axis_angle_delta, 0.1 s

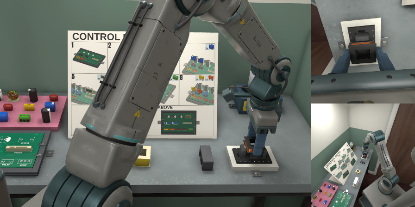R 558 -119 59, 1 0 -100, 83 56 0, 51. Camera -239 -298 672, 72 44 -54, 54 -84 3

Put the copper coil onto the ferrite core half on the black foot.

position: -0.1 0.0 -1.4; gripper: 4.2
